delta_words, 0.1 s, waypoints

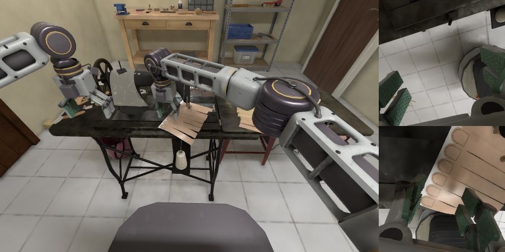R -91 435 550, 5 100 5, 96 -4 -26, 60. L -332 341 425, 0 100 0, 100 0 -2, 112. Camera 1254, 0 68 73, 100 0 0

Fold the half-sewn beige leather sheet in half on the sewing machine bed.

R left 15 down 25 away 15 tipaway 1 L right 0 tipaway 0
